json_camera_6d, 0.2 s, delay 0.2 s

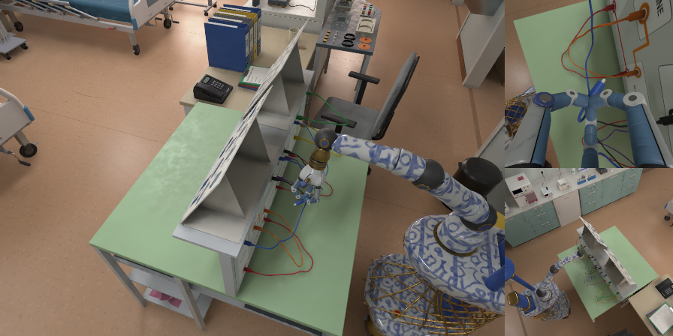R 189 118 1141, -19 84 51, -46 -54 71, 0, tips 0 -7 133, 6 4 130, -6 8 134. Base. Camera 1185, 0 -66 -75
{"arm": {"position": [0.189, 0.118, 1.141], "rotation": [-0.868, 0.101, -0.486, -0.459, -0.540, 0.706], "gripper": 0.000, "thumb": [0.000, -0.007, 0.133], "index": [0.006, 0.004, 0.130], "middle": [-0.006, 0.008, 0.134]}, "base": [0.000, 0.000, 0.000]}

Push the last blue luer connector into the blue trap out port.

{"arm": {"position": [0.176, 0.102, 1.138], "rotation": [-0.917, -0.214, -0.336, -0.183, -0.524, 0.832], "gripper": 0.003, "thumb": [0.000, 0.006, 0.123], "index": [-0.007, -0.004, 0.118], "middle": [0.012, -0.006, 0.116]}, "base": [0.000, 0.000, 0.000]}
